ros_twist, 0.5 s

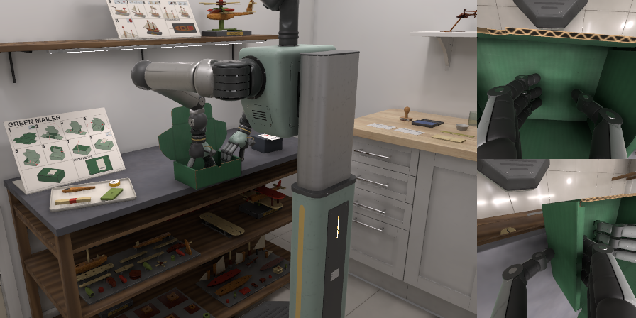R 448 -102 835, 4 49 -87, 6 87 49, 13, tips 0 -12 142, 23 18 146, 0 18 146, -23 18 147. L 460 58 821, 0 -1 -100, 6 100 -1, 47, tips 0 33 145, 23 -34 147, 0 -31 147, -23 -31 147. Base. Camera -847 1071 1423, 69 -65 -31, -69 -73 -1

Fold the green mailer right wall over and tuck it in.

right_twist: {linear: {x: 0.005, y: 0.007, z: 0.037}, angular: {x: -0.63, y: 0.05, z: 0.00}}
right_gripper: {position: 0.030}
right_thumb: {thumb_x: 0.000, thumb_y: -0.026, thumb_z: 0.005}
right_index: {index_x: 0.000, index_y: 0.008, index_z: 0.000}
right_middle: {middle_x: 0.000, middle_y: 0.008, middle_z: 0.000}
right_ring: {ring_x: 0.000, ring_y: 0.007, ring_z: 0.000}
left_twist: {linear: {x: -0.001, y: 0.001, z: 0.000}, angular: {x: 0.00, y: 0.00, z: 0.00}}
left_gripper: {position: 0.046}
left_thumb: {thumb_x: 0.000, thumb_y: 0.000, thumb_z: 0.000}
left_index: {index_x: 0.000, index_y: 0.004, index_z: -0.001}
left_middle: {middle_x: 0.000, middle_y: 0.000, middle_z: 0.000}
left_ring: {ring_x: 0.000, ring_y: 0.000, ring_z: 0.000}
cmd_vel: {linear: {x: 0.000, y: 0.000}, angular: {z: 0.000}}
